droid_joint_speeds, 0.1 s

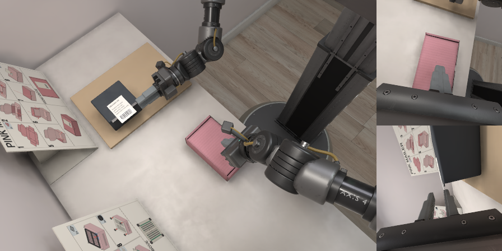R joints 3 33 -54 82 52 -3 129, 532 -342 102, 99 -6 -8, -8 0 -100, 22. L joints 61 15 -99 93 -39 -18 64, 438 -55 114, 4 -56 -83, -100 -5 -1, 0. Torso joints 930. Base. Camera 658 107 864, -22 -34 -91, -74 67 -7

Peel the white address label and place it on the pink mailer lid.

[0.17, -0.18, 0.08, -0.42, -0.08, 0.22, 0.12, 0.83, 0.00, 0.00, 0.00, 0.01, 0.00, -0.01, 0.01, 1.00, -0.001, 0.000, 0.000, 0.00]
